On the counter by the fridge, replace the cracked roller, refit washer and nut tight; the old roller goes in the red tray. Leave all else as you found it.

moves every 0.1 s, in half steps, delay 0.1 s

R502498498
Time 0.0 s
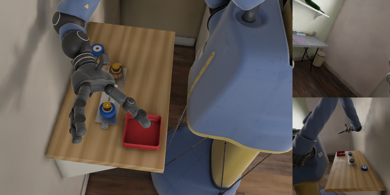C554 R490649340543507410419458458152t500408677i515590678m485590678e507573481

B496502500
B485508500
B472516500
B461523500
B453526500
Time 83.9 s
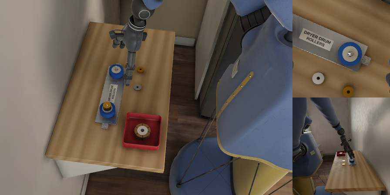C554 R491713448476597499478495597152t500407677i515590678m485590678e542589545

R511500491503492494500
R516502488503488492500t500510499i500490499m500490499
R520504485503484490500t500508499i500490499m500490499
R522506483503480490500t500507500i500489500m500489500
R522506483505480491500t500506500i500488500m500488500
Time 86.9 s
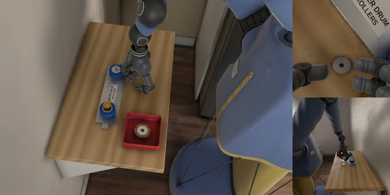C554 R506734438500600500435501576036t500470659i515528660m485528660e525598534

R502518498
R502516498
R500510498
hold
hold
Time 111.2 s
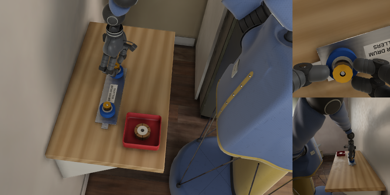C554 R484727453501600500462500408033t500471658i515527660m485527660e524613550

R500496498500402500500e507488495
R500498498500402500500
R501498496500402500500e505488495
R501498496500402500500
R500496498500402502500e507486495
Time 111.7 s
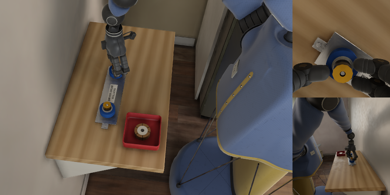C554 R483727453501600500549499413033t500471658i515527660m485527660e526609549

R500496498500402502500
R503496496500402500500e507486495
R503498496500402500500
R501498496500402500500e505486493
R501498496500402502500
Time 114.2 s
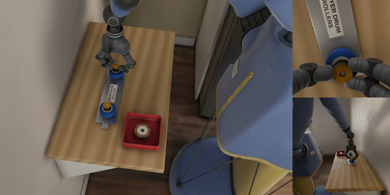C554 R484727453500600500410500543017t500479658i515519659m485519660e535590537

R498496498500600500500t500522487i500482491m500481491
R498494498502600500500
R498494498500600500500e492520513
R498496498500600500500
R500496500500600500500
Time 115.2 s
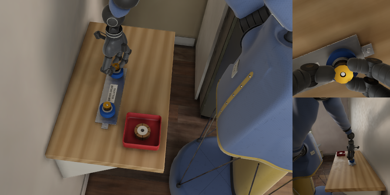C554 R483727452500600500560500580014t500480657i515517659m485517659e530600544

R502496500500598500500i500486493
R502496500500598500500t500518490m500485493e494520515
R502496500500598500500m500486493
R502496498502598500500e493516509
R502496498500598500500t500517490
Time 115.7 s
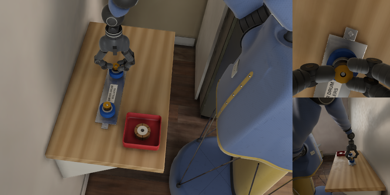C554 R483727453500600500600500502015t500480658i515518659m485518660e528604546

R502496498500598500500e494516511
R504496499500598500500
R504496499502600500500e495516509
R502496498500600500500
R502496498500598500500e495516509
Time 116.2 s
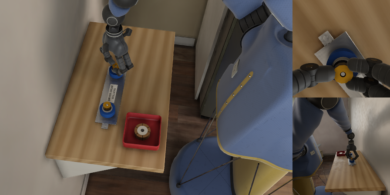C554 R483727453500600500563500422015t500480658i515518659m485518660e526608548

R503496496500598500500
R503496496500598500500e493516505
R503496496500598498500
R503496496500598498500e493516505
R503496496502600500500t500514493i500489495m500489495
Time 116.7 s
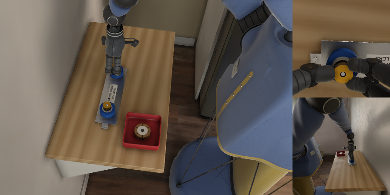C554 R484727453500600499478500402015t500480658i515518659m485518660e525612550

R503496496502600500500t500505497i500496498m500496498e493514505
R501496496500598500500t500499500i500501500m500501500
R501496496500572500500t500498500i500502500m500502500
R501498496500536500500t500498500i500503500m500503500
Rt500497500i500504500m500504500
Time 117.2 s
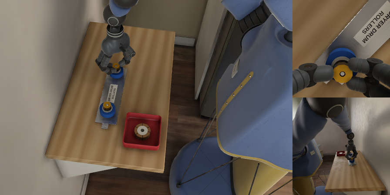C554 R484727453500600500413500451019t500478658i515519660m485519660e523616551

R502498498t500493500i500508500m500507500
Rt500493500
R502498498500490500500t500496500i500504500e504496501
R502498498500456500500t500499500e506492499
R502496498500420500500t500501500
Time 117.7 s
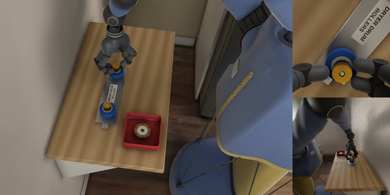C554 R484727453500600500412500453034t500470658i515527660m485526660e523616551

R500496498500404500500e504492499
R498498500500402500500
R500498500500402500500e506488497
R500498498500402500500
R501496496500402502500e506486497
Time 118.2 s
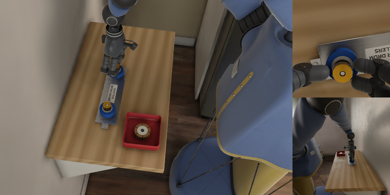C554 R483727453501600500474500404033t500471658i515527660m485527660e525613550

R500498498500402502500
R500498498500402500500e506488497
R501498496500402500500
R501496496500402500500e505488495
R503496496500402500500
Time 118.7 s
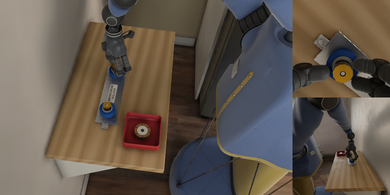C554 R483727453500600500560499420033t500471658i515527660m485527660e526609548

R501498496500402502500e507486495
R501498496500402502500
R502498498500402500500e507486495
R503498496500402500500
R503498496500402500500e507486493
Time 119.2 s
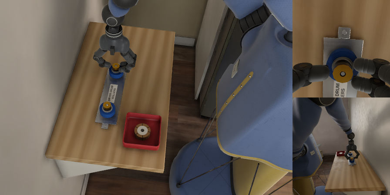C554 R483727453500600500600500498033t500471658i515527660m485527660e528604546

R503496496500402500500
R503496496500402500500e507486493
R503498496500402502500
R502498498500402502500e509486495
R503496496500402500500
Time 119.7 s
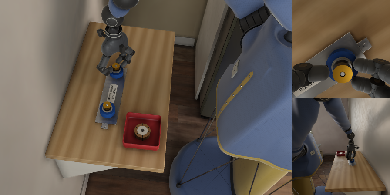C554 R483727452500600500564500577033t500471658i515527660m485527660e529600543

R503496496500402500500e507484493
R502498498500402500500
R504498499498402500500e511484493
R504498499500404500500
R504496499500402500500
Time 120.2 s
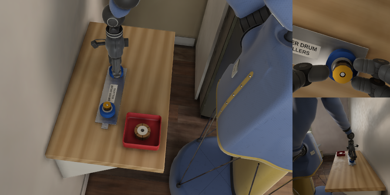C554 R483727452500600500479500598033t500471658i515527660m485527660e532595540

R502496498500402500500e507488493
R502498500500402500500
R502498498500414500500t500506500i500494500m500494500e509486493
R502498498500450500500t500512500i500488500m500488500
R502498498500482500500
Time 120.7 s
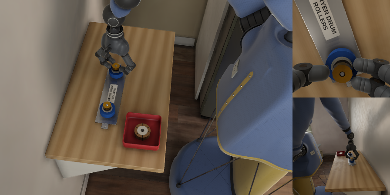C554 R484727453500600500411500546031t500472658i515526660m485526660e534591537

R502498498500496500500t500501499i500498499m500498499
R500498498500510500500t500508494i500494495m500494495
R500498498500548500500t500517488i500487491m500487491
R501498496500582500500t500521486i500484490m500483490e492518515
R500496498500598500500t500519488i500485492
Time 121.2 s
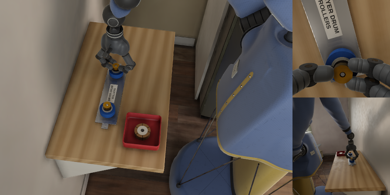C554 R484727452501600500414501551017t500479657i515518658m485519659e534591538

R500494498500600500500t500522487i500483492m500481491
R500494498500600500500e490518515
R500494498502600500500i500483492
R500496498502598500500i500483492
R500496498500598500500t500521487i500484492m500482490e492522515
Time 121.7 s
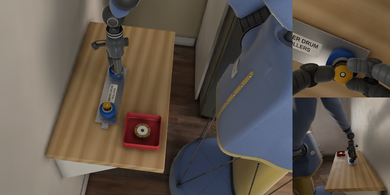C554 R483727452500600500487500599015t500480657i515517658m485518659e531595540

R500496500500600500500t500520488m500483491
R500496500500600500500t500519489i500485493e494520513
R500496500500598500500m500484492
R502496500500598500500t500518489i500486493
R502496500500598500500e492518513
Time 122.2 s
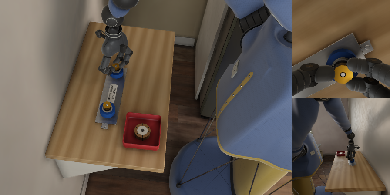C554 R483727452501600500570500571015t500480657i515517659m485518659e529600544

R502496500502598500500
R502496498502598500500
R502496498500598500500t500518490i500486494e494520513
R502496498500598500500m500485492
R502496498502598500500t500517490e493518509
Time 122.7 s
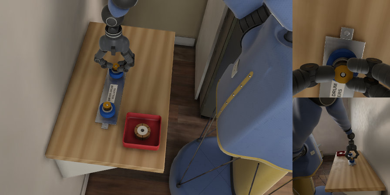C554 R483727453501600500599499489015t500480657i515517659m485518660e527605546

R502496498502598500500
R502496498500598500500e496516512
R502496498500598500500
R502496498502598500500
R503496496502600500500e493516507
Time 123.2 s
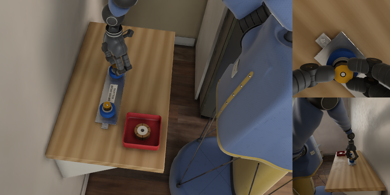C554 R483727453500600500553499415015t500480658i515517659m485518660e526609549

R503496496500600500500
R503496496500598500500e497516510
R503496496502598500500
R503496496502598500500t500516491i500488494m500486493e494514503
R501496496500598500500t500508496i500494497m500493497
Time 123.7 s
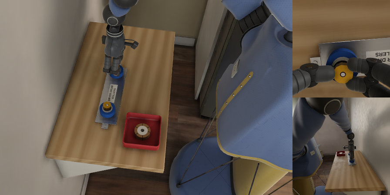C554 R484727453500600500465500406015t500480658i515517659m485518660e524613550

R501496496500598500500t500500499i500500501m500499500e495514507
R501498496500584500500t500499500i500501500m500501500
R501498496500548500500t500498500i500503500m500503500
Rt500497499i500504499m500504499
Rt500494500i500509500m500508500
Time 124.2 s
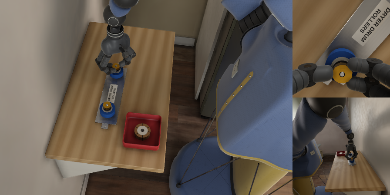C554 R484727453500600499411500455019t500477658i515519660m485519660e523616552

R502498498t500493501i500509500
R502498498502496500500t500496500i500506500
R502498498502468500500t500499500i500502500
R502498498500430500500t500501500i500499500e504492499
R500496500500408500500
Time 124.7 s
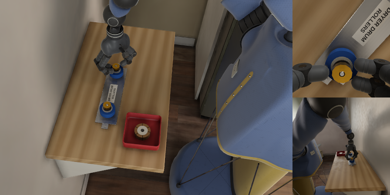C554 R484727453500600500412500452034t500470658i515528660m485527660e523616551

R500496500500400500500e508488499
R500498498500400500500
R500498498500402500500e506488497
R500498498500404500500
R500496498500402500500e506488497
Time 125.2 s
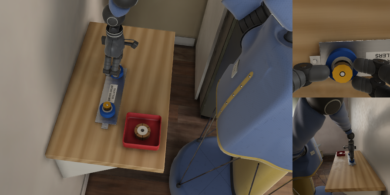C554 R483727453500600500487500401033t500471659i515527660m485527660e525612550

R500498498500402500500
R501496496500402502500e507486495
R501498496500402502500
R501498496500404500500e505488495
R501498496500404500500
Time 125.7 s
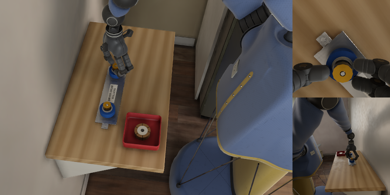C554 R483727453500600500570500428033t500471659i515527660m485527660e526608548

R501496496500402500500e507486495
R502498498500402500500
R503498496500402500500e507486495
R503498496500402502500
R503496496500402502500e507484493
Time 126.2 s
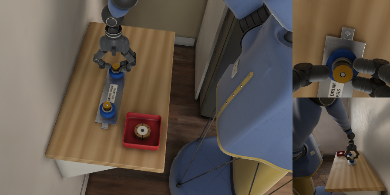C554 R483728453501600500599499510033t500471659i515527660m485527660e528604546

R503496496500402500500
R503498496500402500500e507486493
R502498498500402500500
R503496496500402500500e509486495
R503496496500402500500
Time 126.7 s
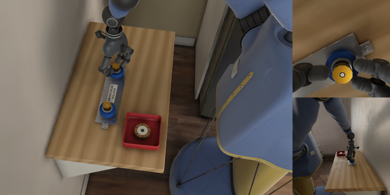C554 R483728452500600500554500584033t500471659i515527660m485527660e530600543

R504498499500402500500e507486493
R504498499498402500500
R504498499498402500500e509484493
R502498498500402500500
R503496496500402502500
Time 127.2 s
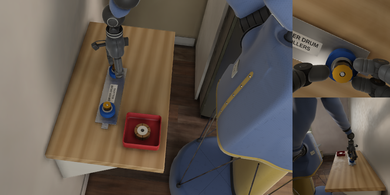C554 R484728453501600500466500594033t500471659i515527660m485527660e532595540

R502498498500404502500e511486493
R504498501500406500500t500503500i500497500m500496500
R504496501500438500500t500512500i500489500m500488500
R502496498500474500500i500489500m500488500
R500498498t500500499i500499500m500499499
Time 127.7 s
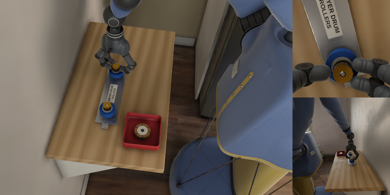C554 R484727453500600500410500544030t500473658i515525660m485526660e534591538

R500498498500502500500t500506495i500494496m500495496
R500500498500536500500t500516489i500487492m500488492
R501498496500574500500t500522486i500483490m500483490e491514509
R501496496500594500500m500485492
R500496498500598500500t500522487i500483492m500482492
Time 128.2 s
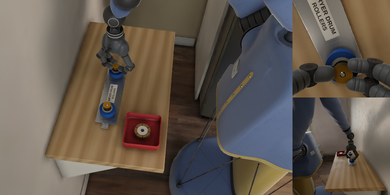C554 R484728452500600500421500561016t500480657i515518658m485518658e534592538

R498494498500598500500e490520513
R498494498500598500500
R500496498500598500500e490520511
R500496500500598500500
R500496500500598500500t500520488m500483492e492520511
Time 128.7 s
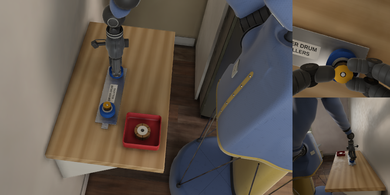C554 R483728452500600500498500600015t500480657i515517658m485518659e531597541

R500496500500598500500t500519488i500485493m500484492
R500496500500598500500t500519489
R500496500500598500500i500486493m500485492e490520511
R500496500500598500500t500518489
R502496500500596500500e494518511
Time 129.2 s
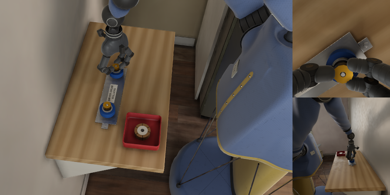C554 R483728452500600500578500563015t500480657i515517659m485518659e529601544

R502498500500596500500
R502496498500598500500e493518509
R502496500500598500500t500518490m500486493
R502496498502598500500
R502496498500598500500e493518509
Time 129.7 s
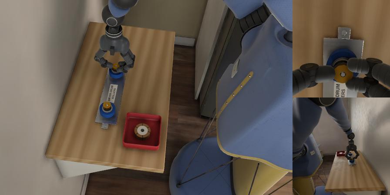C554 R483728453500600500598500479015t500480657i515518659m485518659e527606547

R502496498500598500500
R502496498500596500500e495516509
R502498498500598500500
R502496498500598500500e495516507
R503496496500596498500
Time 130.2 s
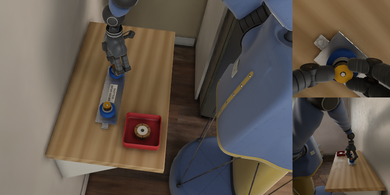C554 R483728453500600499544500410015t500480658i515518659m485518659e526610549

R503496496502596498500
R503496496502598500500e493516505
R503498496502600500500
R503496496500600500500e497514508
R501496496500586500500
